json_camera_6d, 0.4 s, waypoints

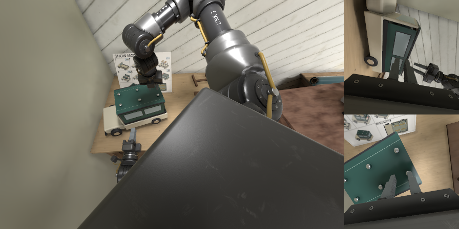R -103 -149 651, -2 27 96, 100 -6 4, 30. L -203 88 622, -7 -80 59, -3 -59 -81, 13. Base. Head -52 57. Camera 743, 0 -54 -84
{"right": {"position": [-0.103, -0.149, 0.651], "rotation": [-0.070, -0.962, 0.265, 0.997, -0.063, 0.035], "gripper": 0.030}, "left": {"position": [-0.203, 0.088, 0.622], "rotation": [-0.997, 0.077, -0.019, -0.030, -0.591, -0.806], "gripper": 0.013}, "base": [0.000, 0.000, 0.000], "head": [-0.908, 1.003]}

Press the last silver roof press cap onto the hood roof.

{"right": {"position": [-0.180, -0.168, 0.631], "rotation": [-0.071, -0.863, 0.501, 0.997, -0.061, 0.036], "gripper": 0.030}, "left": {"position": [-0.203, 0.087, 0.623], "rotation": [-0.997, 0.077, -0.019, -0.030, -0.591, -0.806], "gripper": 0.013}, "base": [0.000, 0.000, 0.000], "head": [-0.906, 1.002]}
